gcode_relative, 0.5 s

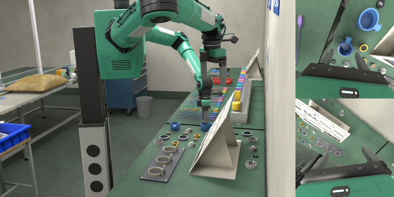R 414 -302 416, 4 2 -100, 41 -91 0, 110. L 465 242 69, -1 -1 -100, -1 -100 1, 71. Base. Camera 195 -1530 684, -3 96 -26, 100 2 -5

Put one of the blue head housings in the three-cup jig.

T1 G91 G1 X0.1 Y-0.3 Z-0.1
T2 G91 G1 X1.0 Y-2.5 Z-24.7
